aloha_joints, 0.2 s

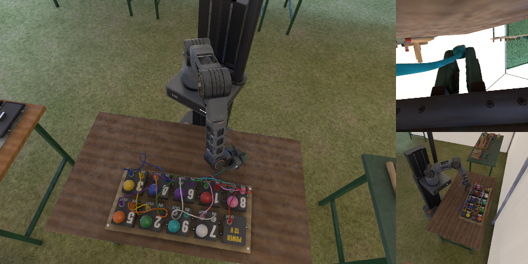R joints -44 63 101 69 62 14, 237 384 64, -69 48 -53, -54 -84 -6, 13. Torso joints 563. Base. Camera 785 444 1058, -46 -27 -84, -54 84 3
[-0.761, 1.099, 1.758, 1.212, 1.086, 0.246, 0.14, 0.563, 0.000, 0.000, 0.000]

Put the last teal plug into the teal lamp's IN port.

[-0.767, 0.883, 1.956, 1.318, 0.915, 0.094, 0.00, 0.563, 0.000, 0.000, 0.000]
